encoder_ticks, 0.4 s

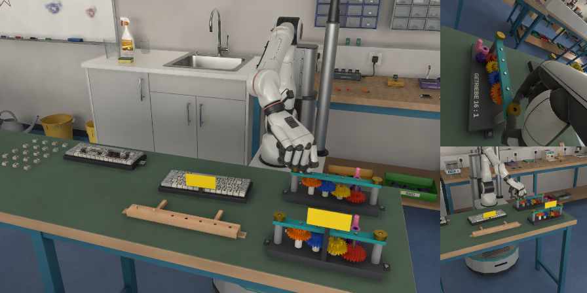R joints 0 -11 121 20 65 -94, 482 124 943, -1 0 -100, 52 85 -1, 10, tips 24 44 154, 25 87 156, 9 64 89, -14 59 80, -31 59 72. Torso joints 361. Base. Camera 1560 249 1513, -86 -30 -41, -32 95 0
2049,1925,3419,2279,2793,977,10,24,44,154,25,87,156,9,64,89,-14,59,80,-31,59,72,361,0,0,2048

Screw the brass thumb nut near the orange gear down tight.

1984,1828,3505,2195,2579,1429,0,25,53,151,27,77,152,9,64,89,-14,61,79,-31,59,72,361,0,0,2048
